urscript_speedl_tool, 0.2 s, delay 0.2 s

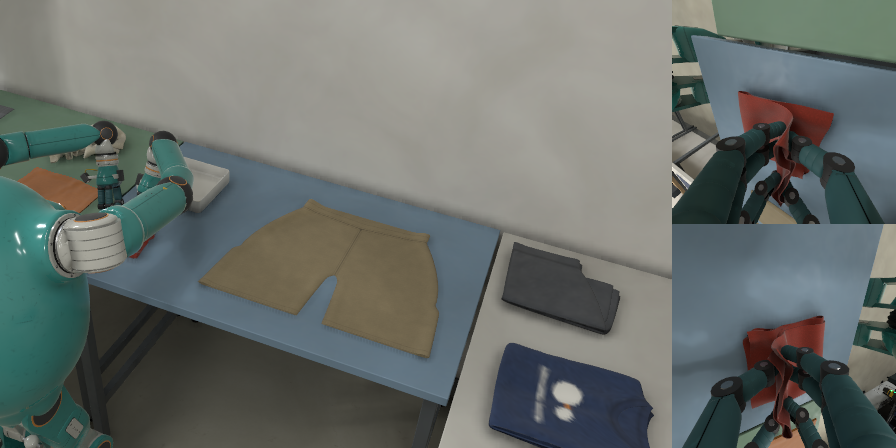R -433 1239 1593, -24 90 -36, -26 -42 -87, 0, tips 0 -8 147, 12 5 148, -12 5 147. L -514 1245 1619, 15 87 -47, 26 42 87, 0, tips 0 6 146, 12 -6 148, -12 -6 148. Base. Camera 2093, 5 60 80, 100 -9 0

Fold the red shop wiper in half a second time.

speedl(in_tool([0.000, 0.000, 0.000, 0.00, 0.00, 0.00]), a=5) # right
rq_move(255) # right
set_thumb([0.000, 0.000, 0.000]) # right
set_index([0.000, 0.000, 0.000]) # right
set_middle([0.000, 0.000, 0.000]) # right
speedl(in_tool([0.000, 0.000, 0.000, 0.00, 0.00, 0.00]), a=5) # left
rq_move(255) # left
set_thumb([0.000, 0.000, 0.000]) # left
set_index([0.000, 0.000, 0.000]) # left
set_middle([0.000, 0.000, 0.000]) # left
set_base([0.000, 0.000, 0.00])
